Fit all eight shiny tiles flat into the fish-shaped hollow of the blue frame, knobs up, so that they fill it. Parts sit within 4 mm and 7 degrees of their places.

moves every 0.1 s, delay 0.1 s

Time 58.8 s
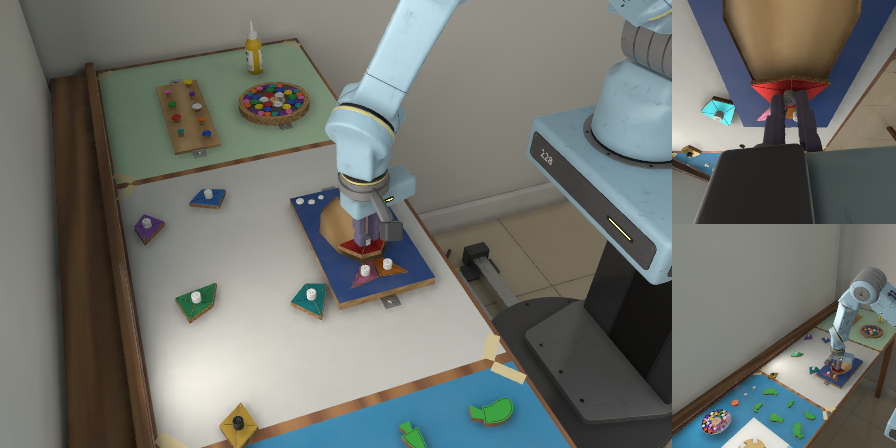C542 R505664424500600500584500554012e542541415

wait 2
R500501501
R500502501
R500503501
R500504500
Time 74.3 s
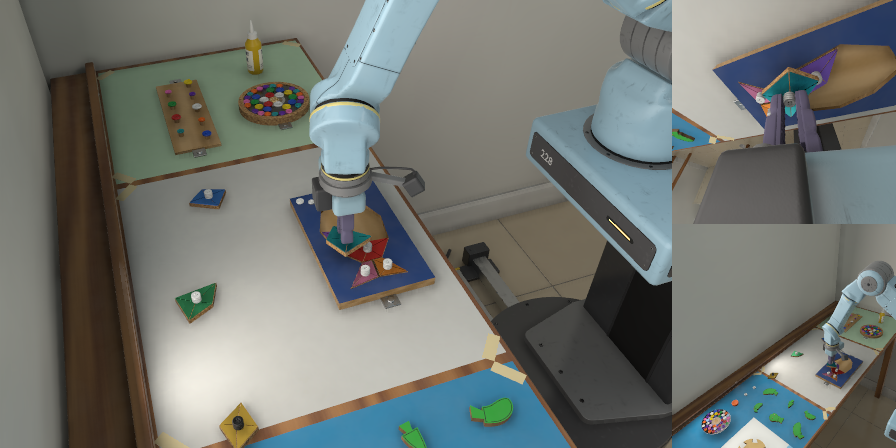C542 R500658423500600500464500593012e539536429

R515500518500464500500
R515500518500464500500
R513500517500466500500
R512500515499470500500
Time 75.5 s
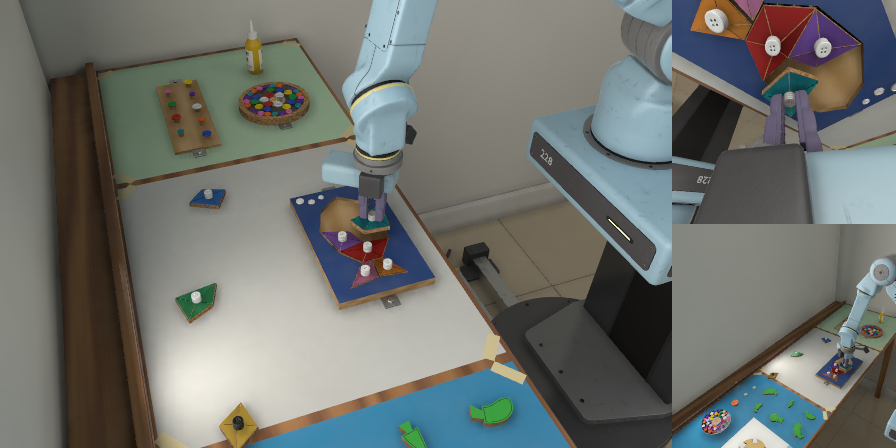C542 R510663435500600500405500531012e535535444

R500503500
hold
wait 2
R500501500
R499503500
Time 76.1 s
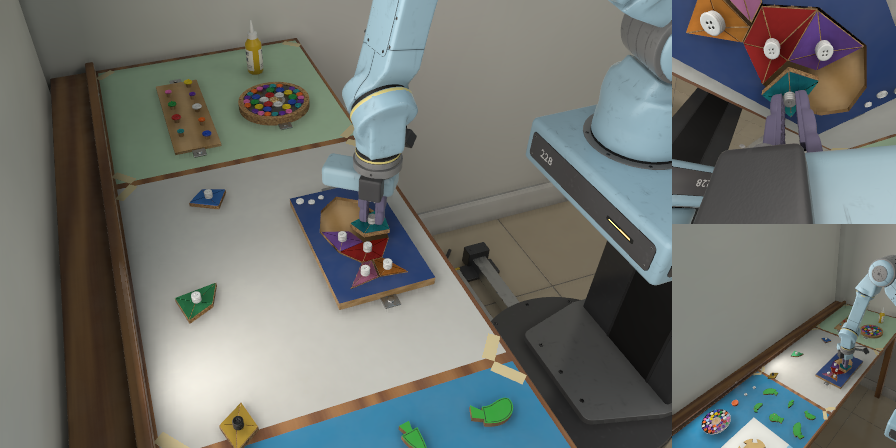C542 R510663435500600500405500531012e535536444

R499504500
R499505499
R500505498
R500505498
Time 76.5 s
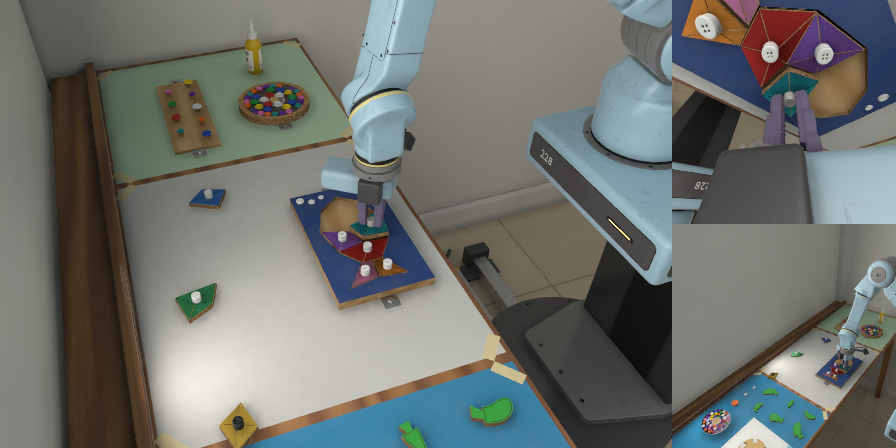C542 R510665435500600500405500531012e534537443

R500504498
R500504499
hold
hold
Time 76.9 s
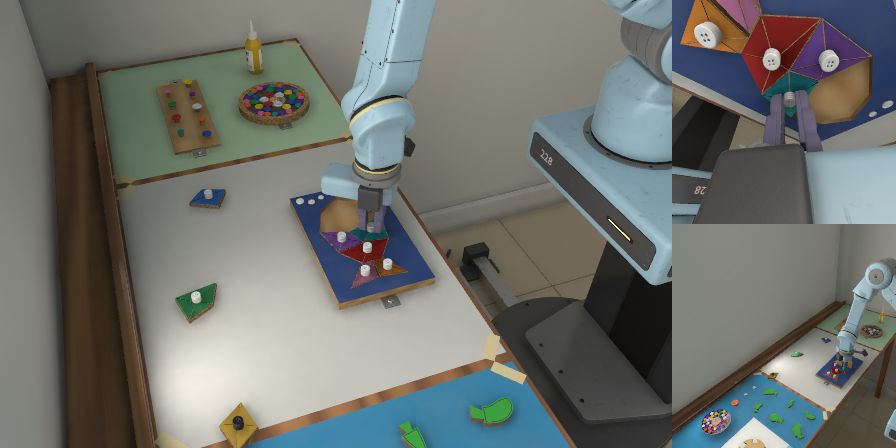C542 R510667434500600500405500531012e533539442

R500501500500500500510
hold
hold
hold
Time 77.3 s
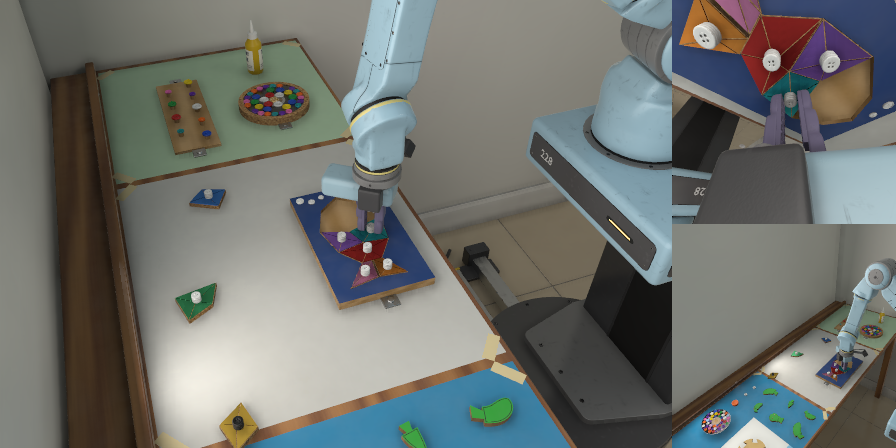C542 R510667434500600500405500531022e533539442

R500498501
R501492500
R500486499
R494485497500499500500
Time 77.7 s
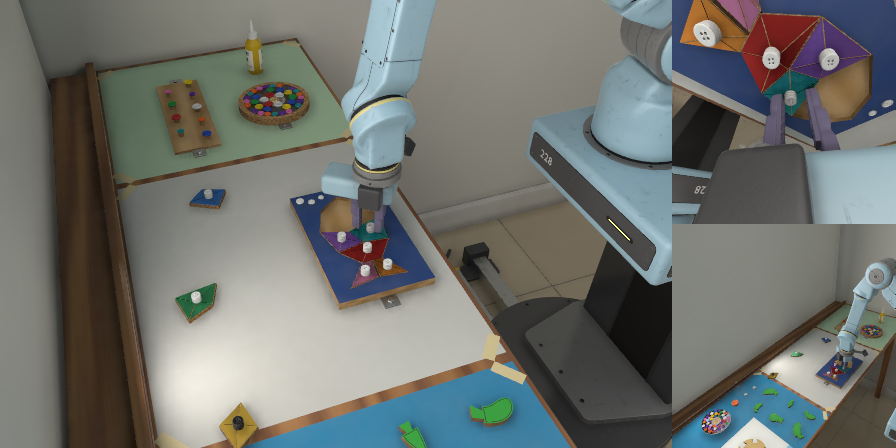C542 R510665434500600500405500531022e535536443

R486487494500497500500
R476490488500495500500
R469493483500493500500
R460497479500491500500
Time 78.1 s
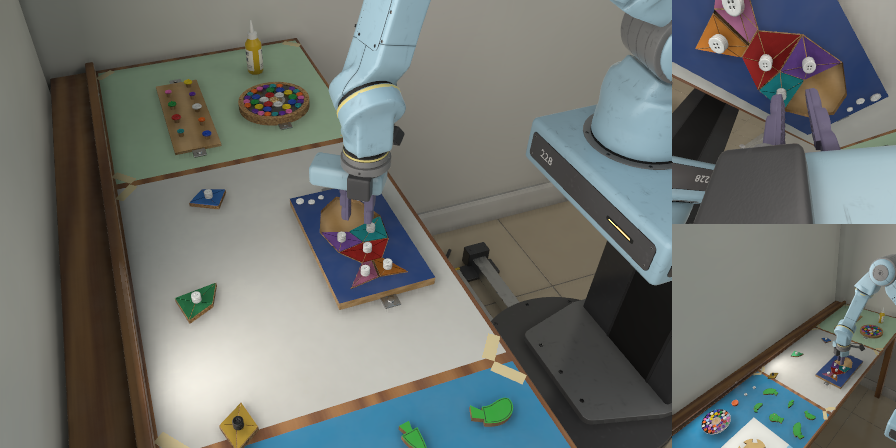C542 R502660430500600500403500526022e535536444

R455499476500490500500e486520492
R453500475500489500500e484524491
R453501475500489500500e483527492
R452501476499490500500e483530492
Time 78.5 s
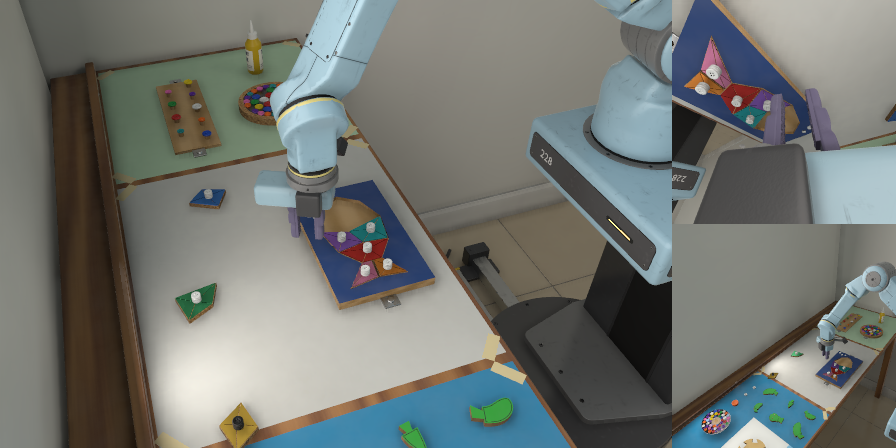C542 R480659419500600501400500508022e528547440

R453501475499490500500e484533491
R453500475500489501500e484536490
R455500476500490501500
R460501480499492501500
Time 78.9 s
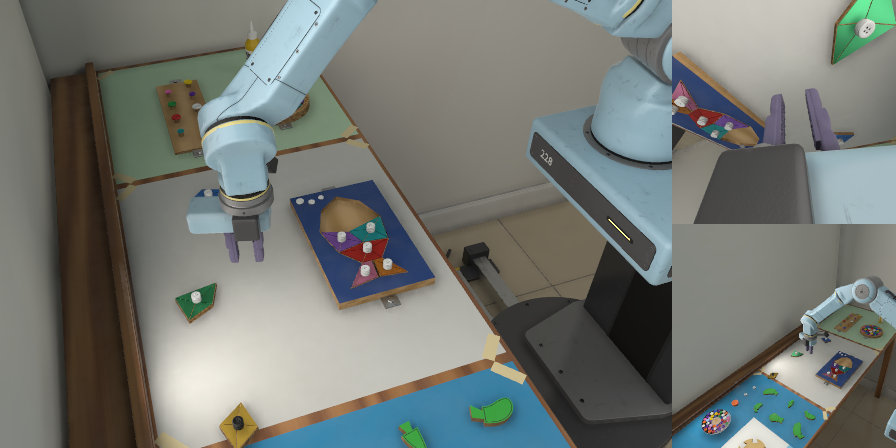C542 R462659409500600500400500494022e521562436

R467504483499493501500
R477507489500495500500
R487508493500497500500
R493507497
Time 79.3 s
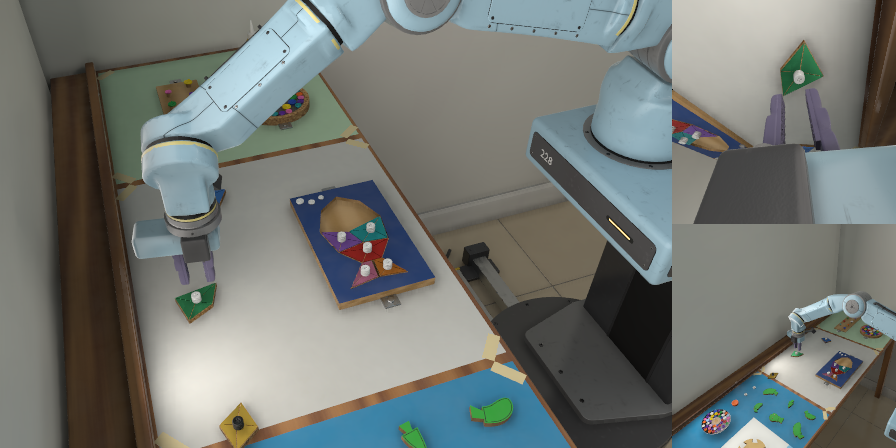C542 R450661403501600500401501485022e517577432

R497505499
R500503500
hold
hold
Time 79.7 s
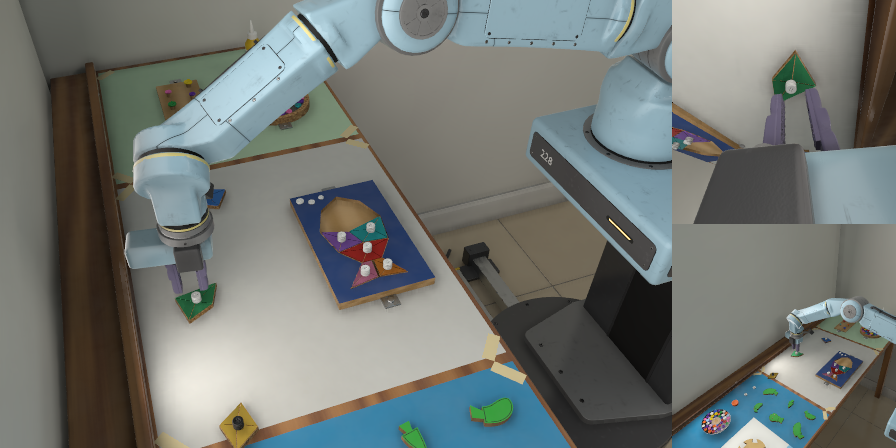C542 R449663402500600500401500484022e517578431

hold
R500506501
R500511501
R499513501
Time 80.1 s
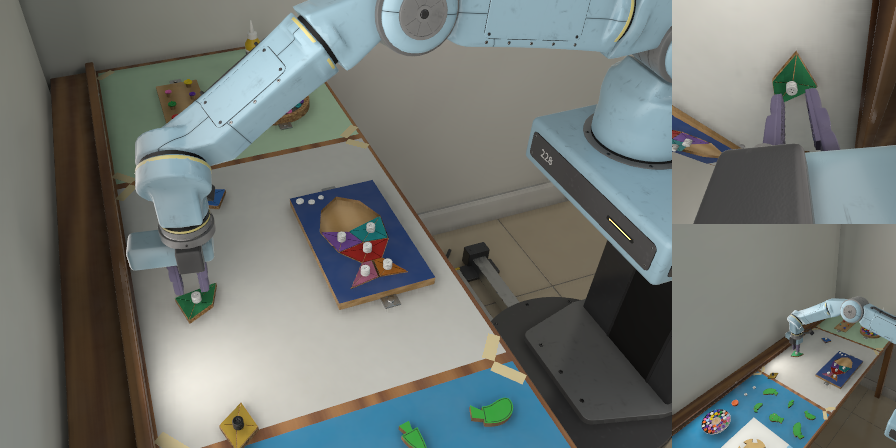C542 R448665403500600500401500484022e516580431

R500511501
R500506500
R500502500
hold
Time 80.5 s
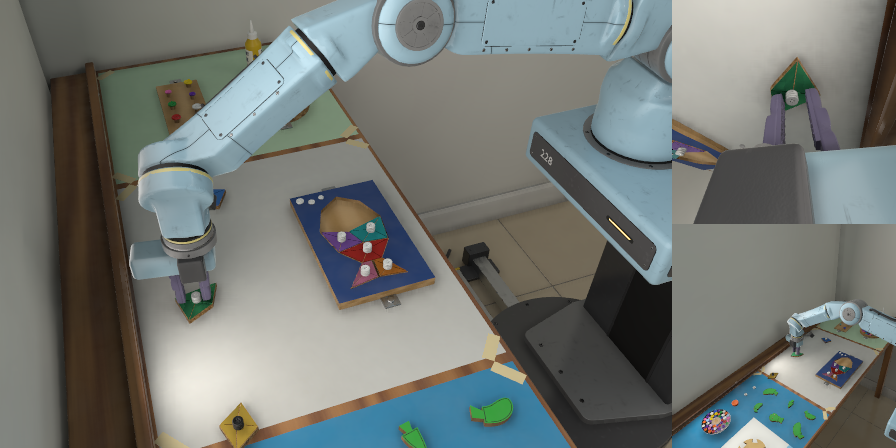C542 R448668403500600500401500484022e516582431

hold
R500500500500500500488
hold
hold
hold
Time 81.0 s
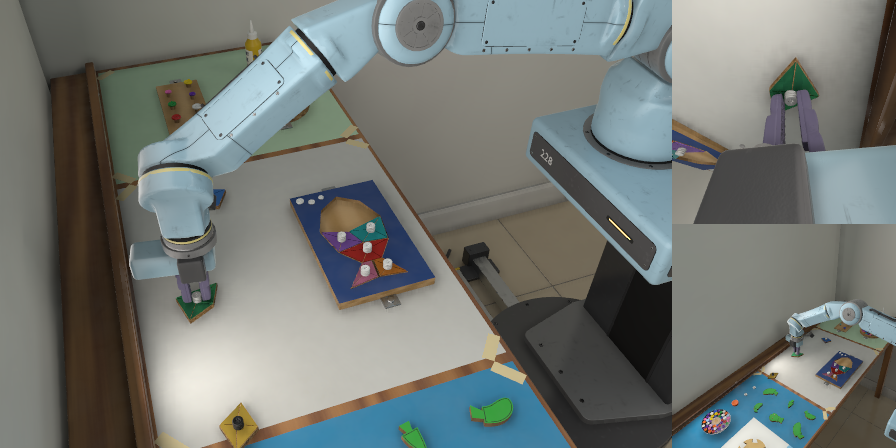C542 R448668403500600500401500484012e516582431

R500496500
R500490500500500500497
R502485501500502500500
R504482503500507500500
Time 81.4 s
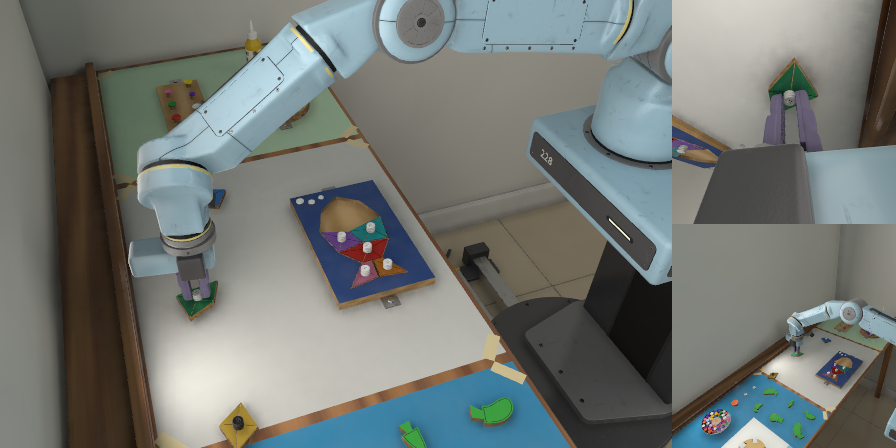C542 R448666403500600500401500485012e516579432

R509482507500514500500
R514486511501522500500
R518491514501529500500
R521496515500534499500
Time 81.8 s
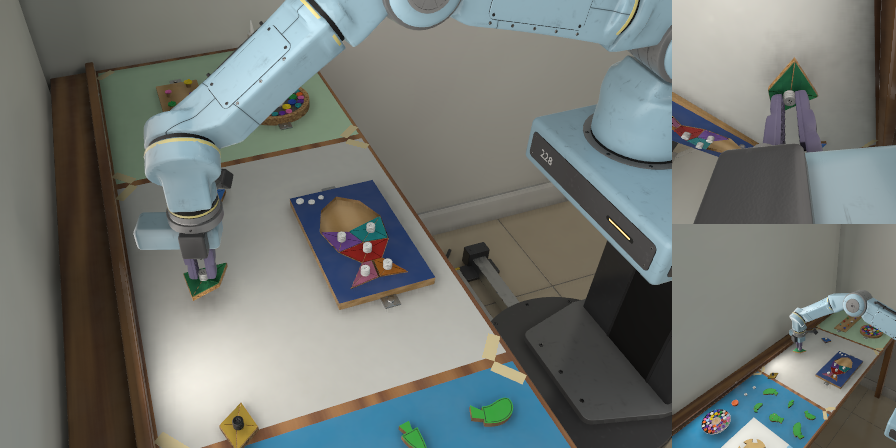C542 R454659407499600500401499517012e519567433

R524499517500537499500
R525500518501539500500
R524500518501539500500
R524499518500538500500
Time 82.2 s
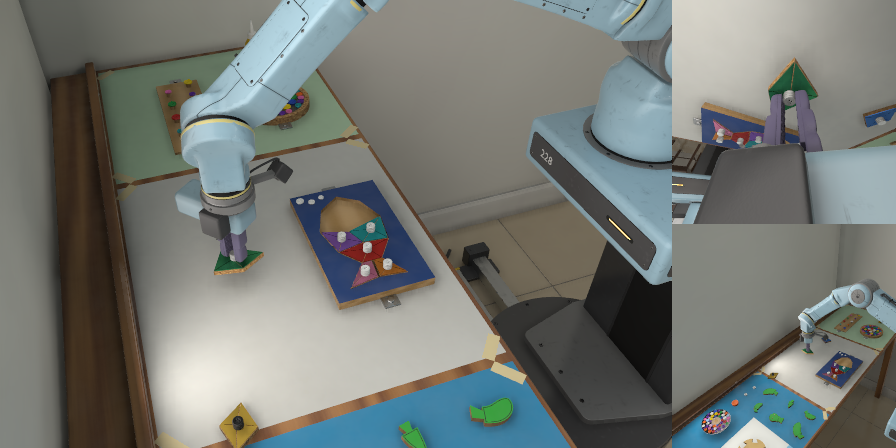C542 R464658414500600500422499563012e524555434

R524500518500538499500
R524500518501538499500
R523500518501538500500
R524499518500538500500
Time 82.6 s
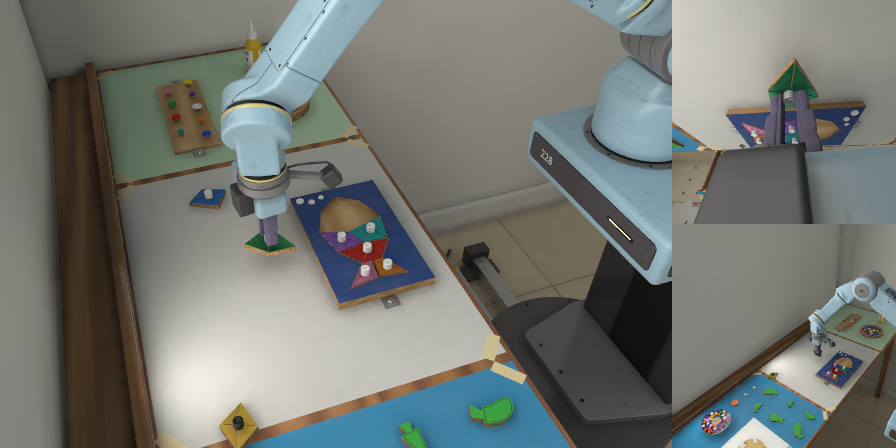C542 R474659422500600500470500595012e529547432

R524500518500538499500
R523500518501538499500
R524500518501538499500
R524500518500538500500
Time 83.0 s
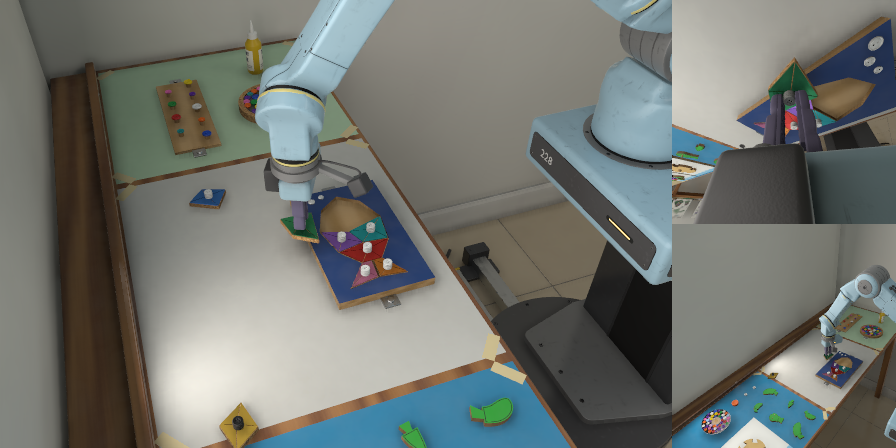C542 R486658431500600500534500594012e534542430

R524500518500538500500
R524500518501538499500
R522499517501535499500
R520500516500532500500
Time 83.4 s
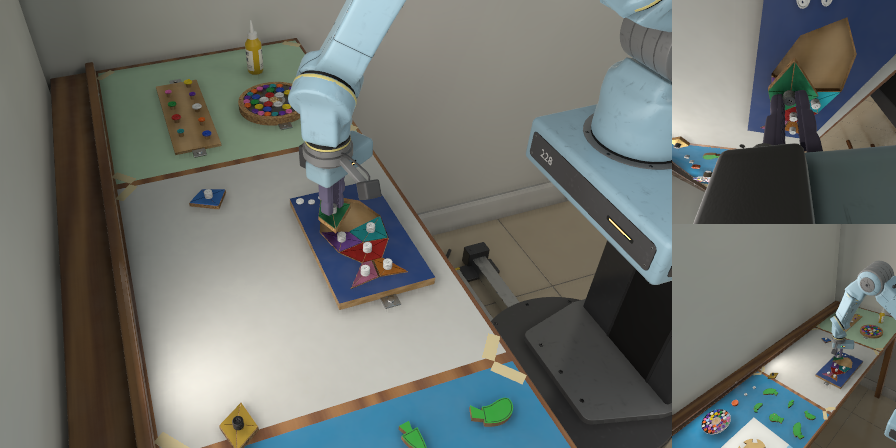C542 R497658439500600500580499560012e537538429

R516501513500526500500
R512502510500520500500
R509504506500514500500
R505506504500508499500
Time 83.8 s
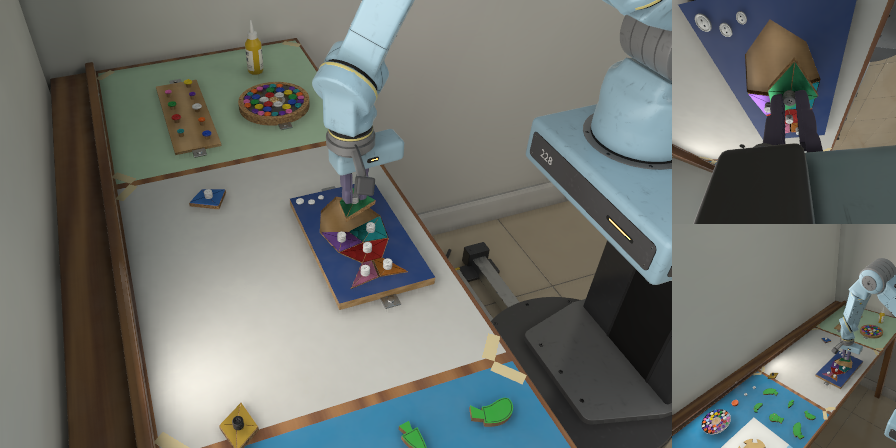C542 R502659443500600500594500533012e538536430

R502508502
R501508500500501500500
R501506500
R500504499
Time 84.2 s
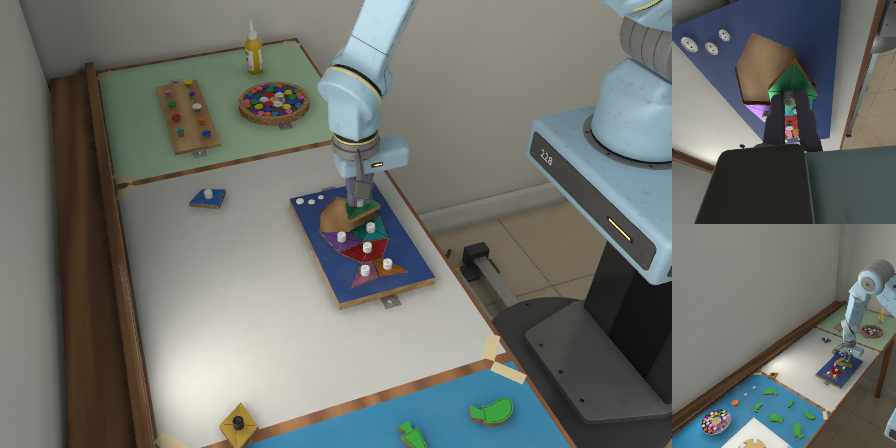C542 R503662444500600500596500528012e536539430

R499503500
hold
hold
hold
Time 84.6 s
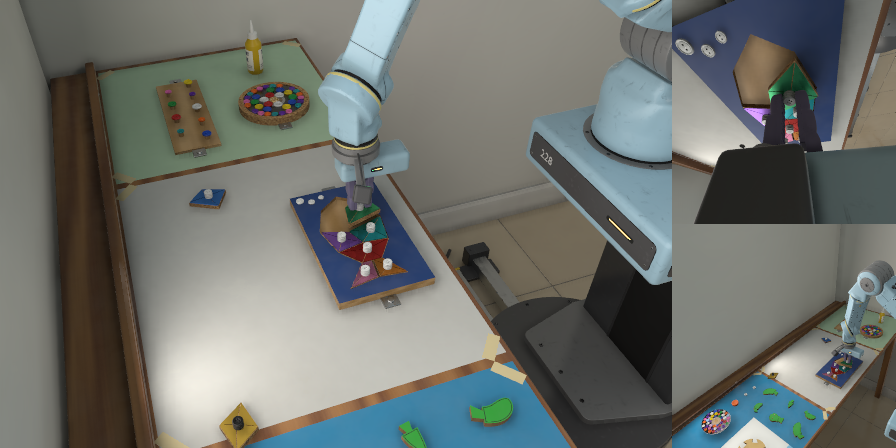C542 R503663444500600500596500528012e536539431

R500501500
R499502500
R499504500
R500504500
R501504500
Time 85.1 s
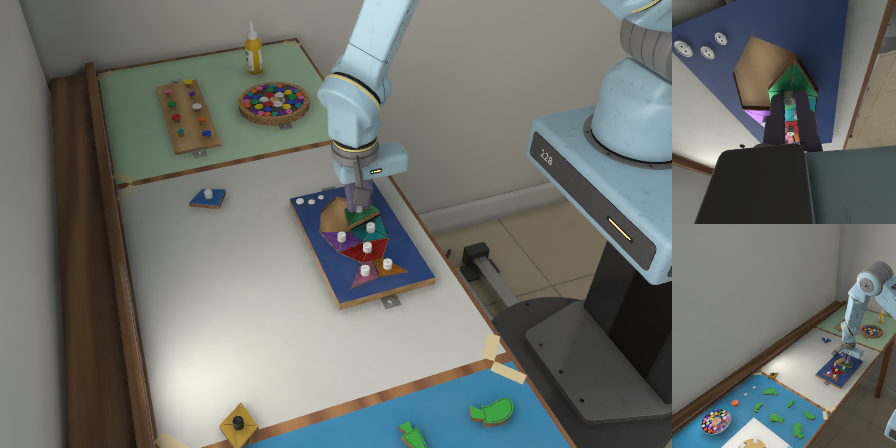C542 R503665444500600500596500528012e535540431

R502505499
R502505499
R501504499
R500502500
